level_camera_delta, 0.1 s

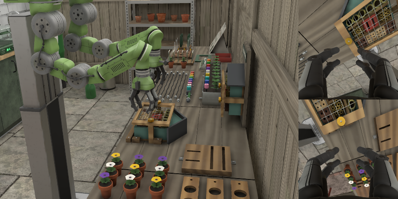R -38 552 1363, 1 100 1, 87 0 -50, 44, tips 19 -30 146, 18 30 147, -18 29 146, -18 -30 146. L 17 546 1705, 0 100 -1, -69 0 -72, 44, tips 19 30 146, 18 -30 146, -18 -30 147, -18 30 146. Base. Camera 771, -1 35 94, 100 3 0

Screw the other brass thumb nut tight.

R497494480499500500499t500500500i500500499m500500500r500500500 L500498500500500500499t500500500i500499500m500500500r500500500 B500500500
